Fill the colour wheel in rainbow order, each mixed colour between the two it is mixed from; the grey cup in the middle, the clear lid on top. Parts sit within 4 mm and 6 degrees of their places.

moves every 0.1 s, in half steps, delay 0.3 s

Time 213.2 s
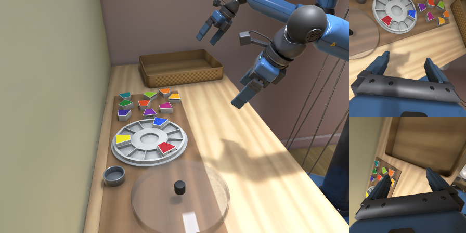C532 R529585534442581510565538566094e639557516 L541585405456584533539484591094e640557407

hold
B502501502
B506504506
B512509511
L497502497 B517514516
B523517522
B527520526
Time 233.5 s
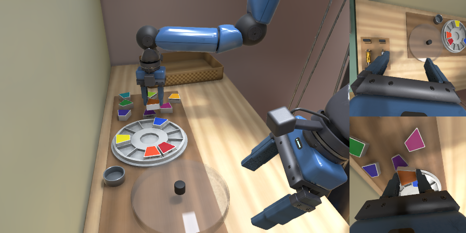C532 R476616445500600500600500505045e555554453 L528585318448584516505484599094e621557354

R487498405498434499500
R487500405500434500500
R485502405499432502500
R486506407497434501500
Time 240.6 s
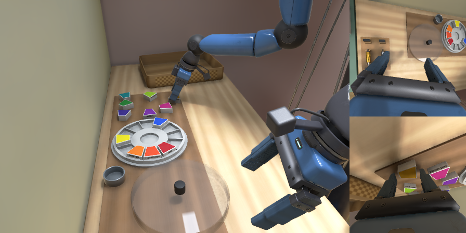C532 R493628489459591504491500400062e587556451 L528585318448584516505484599094e621557354

hold
hold
R500498500500500500495
R500488500
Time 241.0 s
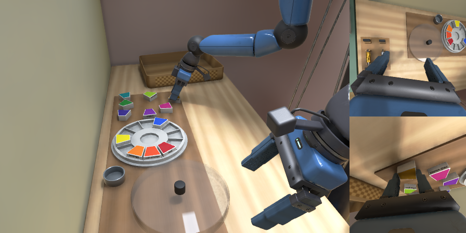C532 R493629489459591504491500400045e587556451 L528585318448584516505484599094e621557354

R500474500
R500462500
R499454496
R492454479500506500500
R483460456498512499500
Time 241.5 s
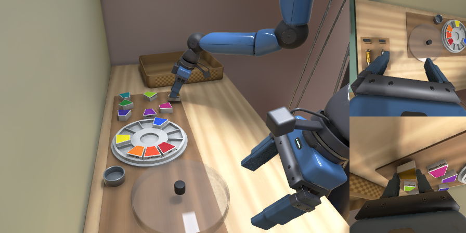C532 R493624489459591504491500400045e587556451 L528585318448584516505484599094e621557354

R469474427498518499500
R460488403500524500500
R456496391500528500500
R453498386498528499500
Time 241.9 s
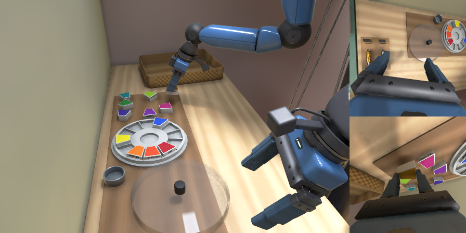C532 R490615480460591507482500402045e589556452 L528585318448584516505484599094e621557354

R454500384498528499500
R453500386497530501500
R455500386497530501500
R455500386498530499500
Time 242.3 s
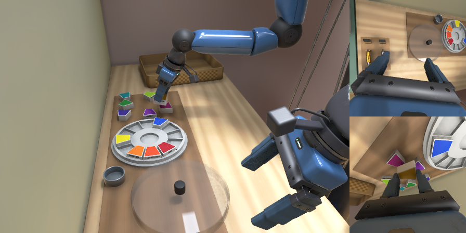C532 R479615455463591516461501408045e580557455 L528585318448584516505484599094e621557354

R455500386500530500500
R455502386500528500500
R456508389498528499500
R458512396498526499500
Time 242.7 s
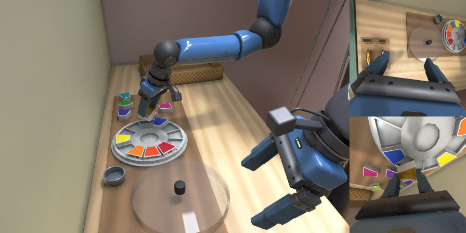C532 R469615430467591525441501419045e561555447 L528585318448584516505485599094e621557354

R468514418498520499500
R481516443498514499500
R492514472497508501500
R498508493
